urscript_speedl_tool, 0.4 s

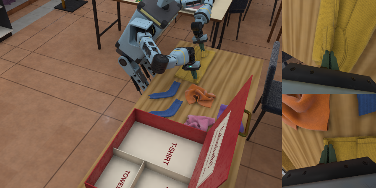R 394 1215 1522, 34 93 -16, -83 37 41, 3. L 504 1197 1855, 34 92 -17, -83 38 40, 3. Base. Camera 2056, 0 67 74, 100 0 0

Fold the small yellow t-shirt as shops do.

speedl(in_tool([0.002, 0.012, 0.016, 0.08, 0.01, 0.00]), a=5) # right
rq_move(243) # right
speedl(in_tool([0.000, 0.038, 0.049, 0.09, 0.00, 0.00]), a=5) # left
rq_move(253) # left
set_base([0.000, 0.000, 0.000])
